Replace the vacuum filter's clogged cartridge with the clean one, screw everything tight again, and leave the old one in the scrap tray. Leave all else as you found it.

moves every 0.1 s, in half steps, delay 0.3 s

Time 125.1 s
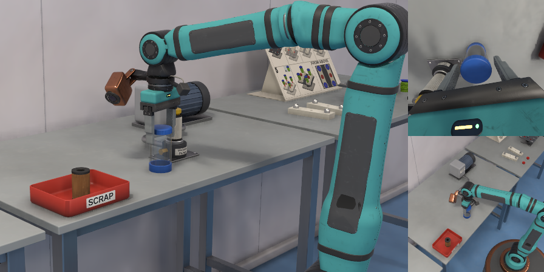C515 R475610667500600500447500415078

R502498498500500500472
hold
hold
R502498500
hold
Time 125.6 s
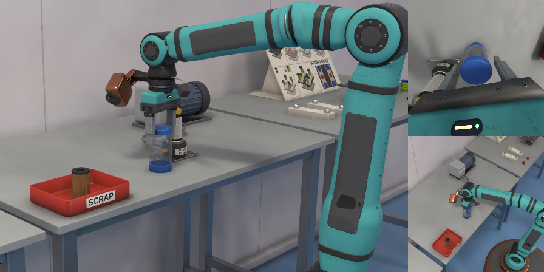C515 R475611667500600500447500415058

R502498500500500500492
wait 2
R502478500500478500500
R502454500500452500500
R502420500500418500500
R502396498500394500500
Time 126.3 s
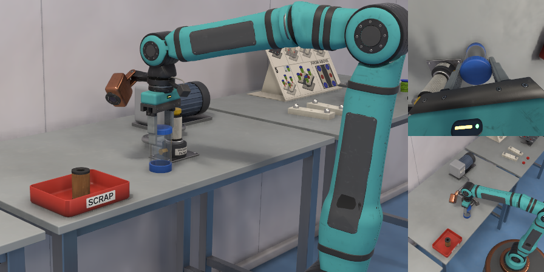C515 R475611667500600500447500415057

R502380498500378500500
R502376500500372500500
R504382511500368498500
R509394525500368498500
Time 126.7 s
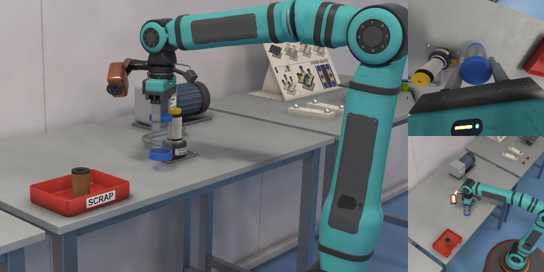C515 R475598667500600501493501400057

R514414550500372498500
R520436571500376498500
R528458596500382498500
R531476612500384498500
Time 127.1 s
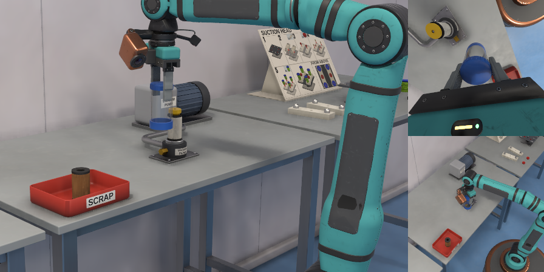C515 R475579669499600501564501423057

R531490612502386498500
R528500600502388500500
R521510573502394500500
R515520542502402500500
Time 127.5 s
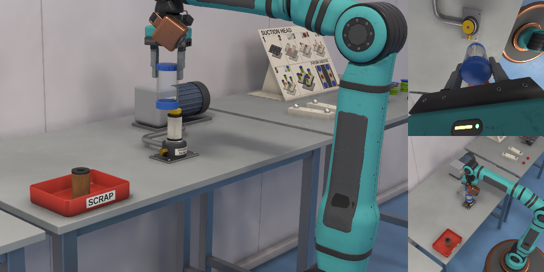C515 R479572685499600499598500482057

R508520519502426500500
R503514505502458500500
hold
hold
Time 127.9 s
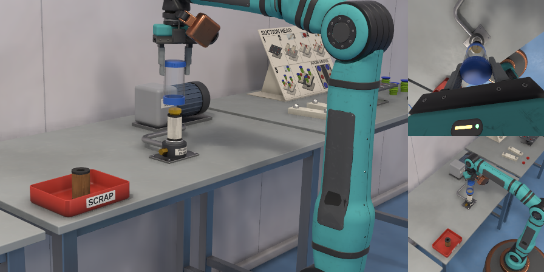C515 R482574697500600499591501542057

hold
R502510498
R504524497
R504544497
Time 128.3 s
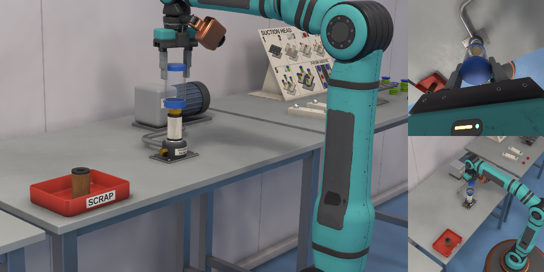C515 R482575697500600500585500553057

R502556500
R502568500
R502570500
R502568498
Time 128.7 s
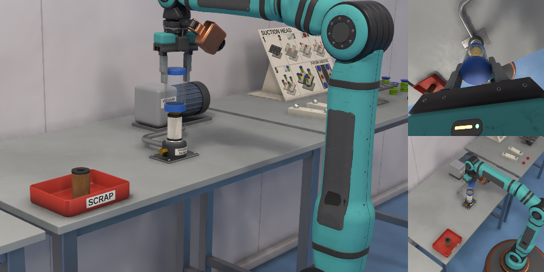C515 R483580697500600500585500553057

R502560498
R502546498
R502532498
R502520498
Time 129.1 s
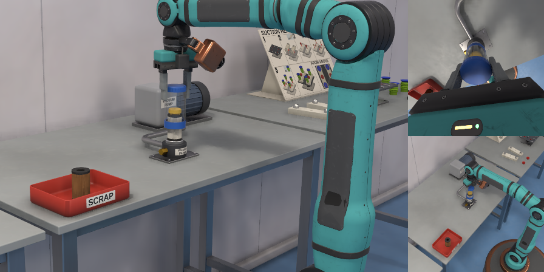C515 R482592697500600500585500553057

R502514500
R502508500
hold
hold
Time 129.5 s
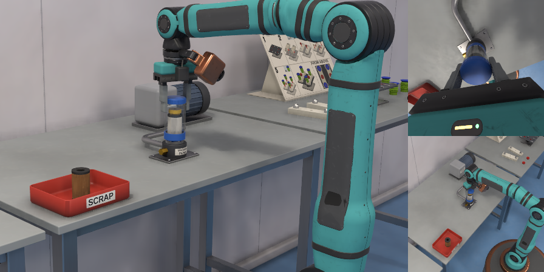C515 R482598697500600500585500553057

R502502500500528500500
R502502500500562500500
R502502500500598500500
R502502500500622500500
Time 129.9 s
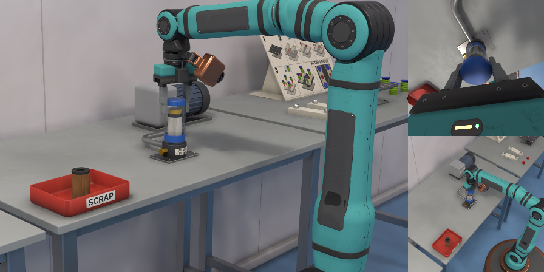C515 R482599697500600500585500552057

R502502500500634500500
R502502500500640500500
R502502500500642500500
R502502500500642500500
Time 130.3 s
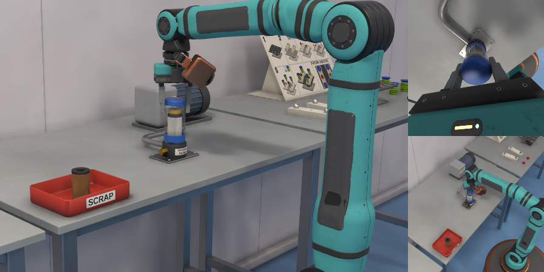C515 R482599697500600500600500499057

R502502500500642500500
R502502500500642500500
R502502500500644500500
R502502500500644500500
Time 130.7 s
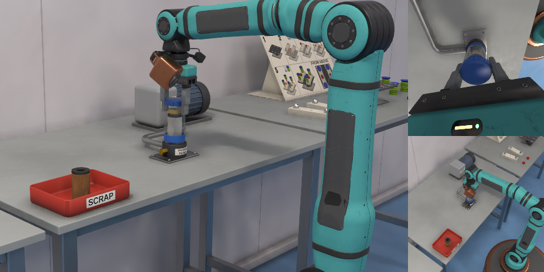C515 R482599697500600500568500426057

R502502500500642500500
R502502500500642500500
R502502500500642500500
R502502500500642500500
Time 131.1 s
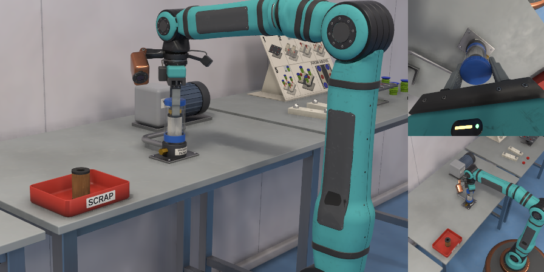C515 R482599697500600500491500400057

R502502500500642500500
R502502500500644500500
R502502500500644500500
R502502500500642500500
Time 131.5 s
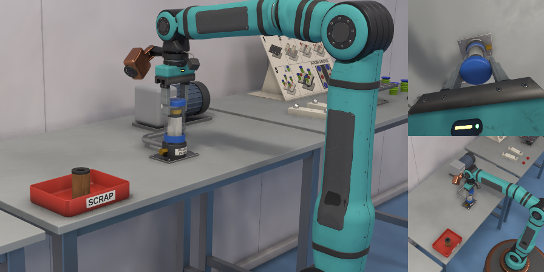C515 R482599697500600500421500438057

R502502500500642500500
R502502500500642500500
R500502500500644500500
R500502500500642500500
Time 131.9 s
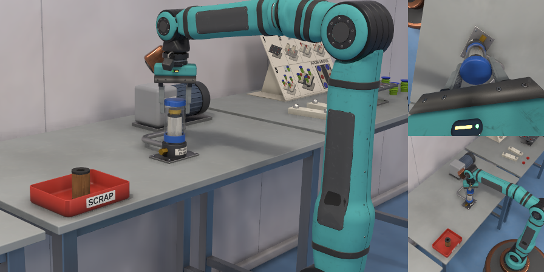C515 R482599697500600500401500516057

R500502500500642500500
R500502500500642500500
R500502500500644500500
R500502500500638500500
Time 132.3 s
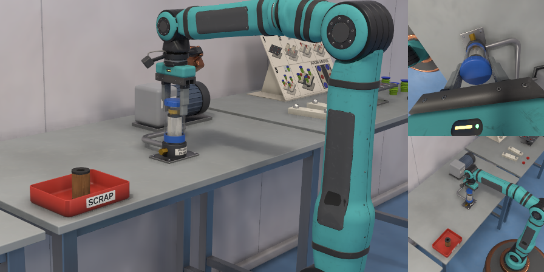C515 R482599697500600500445500584057

R500502500500618500500
R500502500500590500500
R500502500500554500500
hold
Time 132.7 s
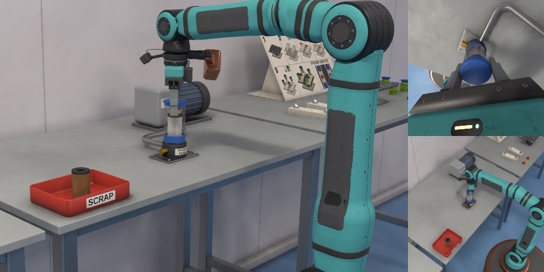C515 R482599697500600500523500597057

hold
hold
R500502500500502500500
hold
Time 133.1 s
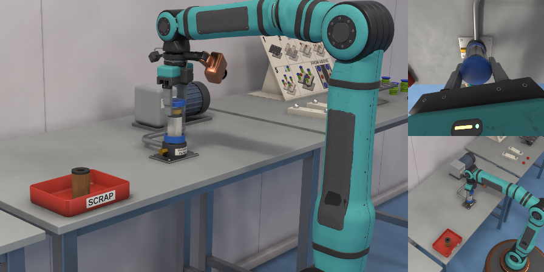C515 R482599697500600500551500586057

hold
hold
R502498498
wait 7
R502500500500470500511
R500502500500438500500
R500502500500402500500
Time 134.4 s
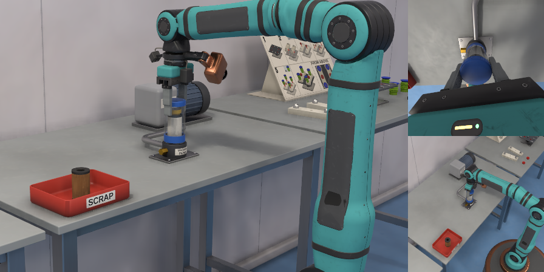C515 R482599697500600500552500585057

R500500500500380500500
R502496498502366500500
R502496498502360500500
R502496498502358500500
